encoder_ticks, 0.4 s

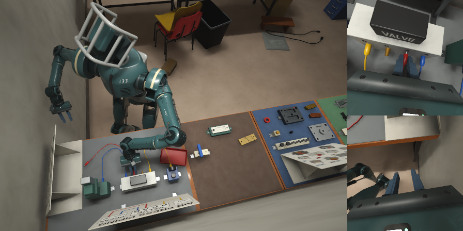R joints -43 60 25 134 -113 60 -16, 319 -317 63, 39 32 -86, 64 -76 1, 32. L joints 95 39 -126 115 -136 75 124, 472 232 55, 49 31 -81, 53 -85 0, 11. Torso joints 401. Base. Camera 614 469 1223, -44 -11 -89, -34 94 5
1560,2731,2327,3569,758,2734,1871,32,3129,2494,610,3360,503,2904,3459,11,401,0,0,2048

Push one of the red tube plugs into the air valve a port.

1569,2738,2318,3567,756,2733,1878,32,3121,2505,617,3312,490,2878,3423,0,400,0,0,2048
